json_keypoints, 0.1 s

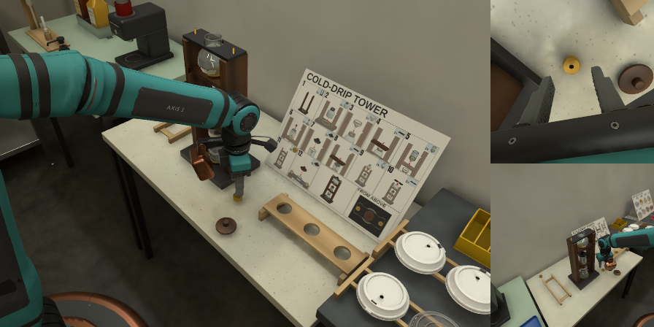R 593 -210 62, 0 0 -100, -74 -67 0, 47. Base. Camera -48 -600 804, 65 37 -67, 50 -87 0
{"arm": {"points": [593.7, -210.4, 182.5, 618.3, -188.0, 62.4, 568.4, -232.7, 62.5]}, "base": [0.0, 0.0, 0.000]}

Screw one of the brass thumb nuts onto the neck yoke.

{"arm": {"points": [594.4, -211.0, 164.3, 619.0, -188.5, 44.2, 569.1, -233.2, 44.3]}, "base": [-0.2, 0.1, 0.000]}
